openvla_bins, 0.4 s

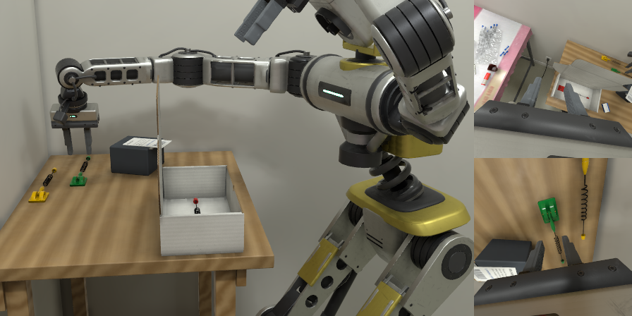R -406 -23 1448, -3 86 51, -99 3 -11, 36. L 17 -200 910, -60 80 7, -27 -28 92, 45. Base. Camera 485, 1 -96 -29

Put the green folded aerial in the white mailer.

127 134 130 128 128 128 83 128 128 128 128 128 128 105 128 128 128
